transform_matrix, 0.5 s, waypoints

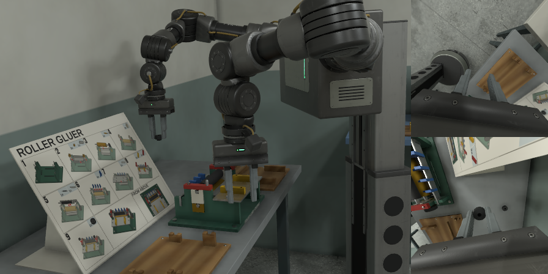R 542 -214 209, 0 0 -100, 91 -42 0, 26. L 390 400 187, 0 1 -100, 100 -9 0, 38. Base. Camera 571 1337 527, -12 -97 -21, -99 13 -7
right matrix: 0.421 0.907 0.002 0.542 0.907 -0.421 -0.002 -0.214 -0.001 0.003 -1.000 0.209; gripper: 0.026
left matrix: 0.086 0.996 -0.001 0.390 0.996 -0.086 0.005 0.400 0.005 -0.001 -1.000 0.187; gripper: 0.038
base: 0.000 0.000 0.000

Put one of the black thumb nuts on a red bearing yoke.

right matrix: -0.144 0.990 0.000 0.457 0.990 0.144 0.001 -0.093 0.001 0.000 -1.000 0.206; gripper: 0.015
left matrix: 0.086 0.996 0.000 0.390 0.996 -0.086 0.005 0.401 0.005 0.000 -1.000 0.187
